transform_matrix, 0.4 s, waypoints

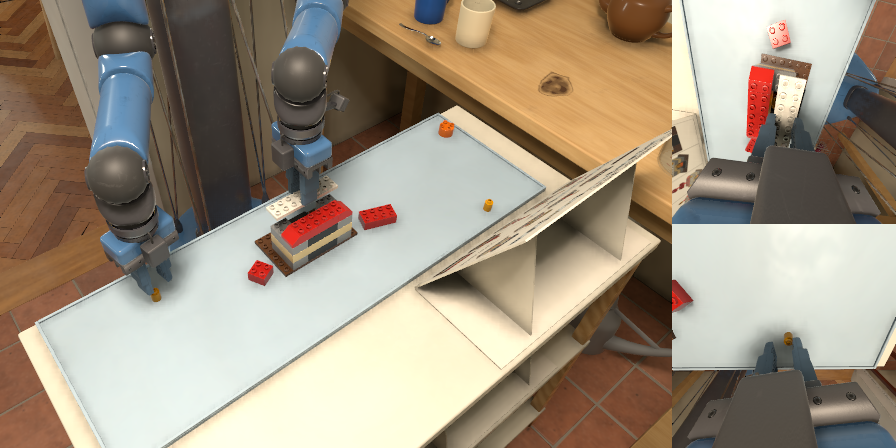R 371 -362 57, 0 1 -100, 17 -98 -1, 25. L 408 -97 123, 0 0 -100, -100 0 0, 25. Base. Camera 974 -502 804, -51 44 -74, 63 78 3
right matrix: 0.985 0.174 0.000 0.371 0.174 -0.985 0.009 -0.362 0.001 -0.009 -1.000 0.057; gripper: 0.025
left matrix: -0.003 -1.000 0.000 0.408 -1.000 0.003 0.002 -0.097 -0.002 0.000 -1.000 0.123; gripper: 0.025
base: 0.000 0.000 0.000

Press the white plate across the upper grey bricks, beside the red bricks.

right matrix: 0.978 0.210 -0.001 0.370 0.210 -0.978 -0.005 -0.368 -0.002 0.005 -1.000 0.053
left matrix: -0.002 -1.000 0.001 0.408 -1.000 0.002 0.000 -0.096 0.000 -0.001 -1.000 0.123; gripper: 0.019
